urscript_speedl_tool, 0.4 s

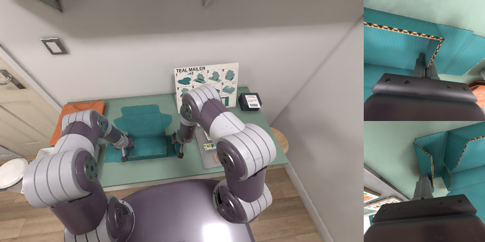R -22 778 417, -19 92 35, -98 -15 -14, 0. L -309 821 393, -2 97 23, -99 0 -11, 6. Base. Head -10 54. Camera 839, 0 81 58, 100 0 0

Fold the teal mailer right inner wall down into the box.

speedl(in_tool([0.000, -0.025, -0.009, -0.04, -0.23, -0.01]), a=5) # right
rq_move(255) # right
speedl(in_tool([0.000, 0.000, 0.000, 0.00, 0.00, 0.00]), a=5) # left
rq_move(254) # left
set_base([0.000, 0.000, 0.000])
set_head([0.00, 0.00])
